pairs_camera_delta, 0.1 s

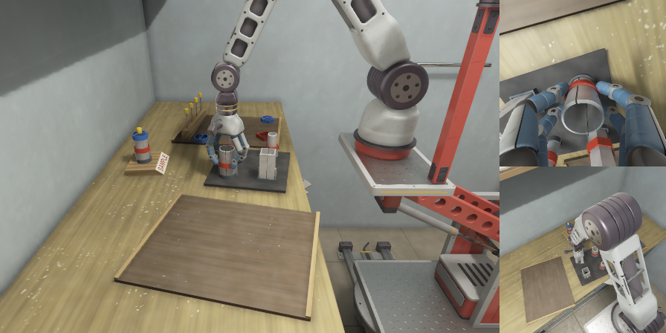R -67 -20 1015, -2 89 46, -91 -21 36, 39, tips 19 -27 146, 18 27 146, -18 27 146, -18 -27 146. Base. Camera 531, 1 -88 -48

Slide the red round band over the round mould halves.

position x=+0 y=+3 z=+1 rotation rx=+0.1 ry=+0.0 rz=+0.0 grip=-15 thumb thumb_x=+0 thumb_y=+11 thumb_z=-3 index index_x=+1 index_y=-16 index_z=-5 middle middle_x=+1 middle_y=-15 middle_z=-4 ring ring_x=+1 ring_y=+14 ring_z=-4 | base forward=+0 left=+0 turn_left=+0.0
